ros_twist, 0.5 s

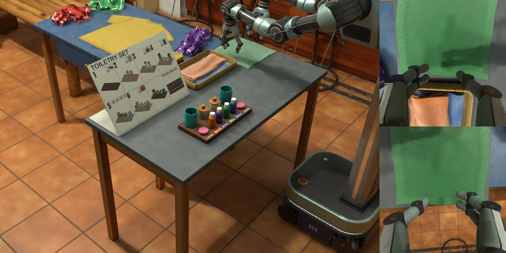R 664 -97 67, 5 21 -98, 100 1 5, 52, tips 0 -35 145, 12 34 147, -12 34 147. L 664 108 67, 4 -21 -98, -100 0 -4, 52, tips 0 35 145, 12 -34 146, -12 -34 146. Base. Camera -570 1774 1117, 54 -59 -60, -74 -68 1

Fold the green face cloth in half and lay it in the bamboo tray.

right_twist: {linear: {x: 0.000, y: 0.000, z: -0.024}, angular: {x: 0.00, y: 0.00, z: 0.00}}
right_gripper: {position: 0.052}
right_thumb: {thumb_x: 0.000, thumb_y: 0.000, thumb_z: 0.000}
right_index: {index_x: 0.000, index_y: 0.000, index_z: 0.000}
right_middle: {middle_x: 0.000, middle_y: 0.000, middle_z: 0.000}
left_twist: {linear: {x: -0.001, y: 0.000, z: -0.024}, angular: {x: 0.00, y: 0.00, z: 0.00}}
left_gripper: {position: 0.052}
left_thumb: {thumb_x: 0.000, thumb_y: 0.000, thumb_z: 0.000}
left_index: {index_x: 0.000, index_y: 0.000, index_z: 0.000}
left_middle: {middle_x: 0.000, middle_y: 0.000, middle_z: 0.000}
cmd_vel: {linear: {x: 0.000, y: 0.000}, angular: {z: 0.000}}
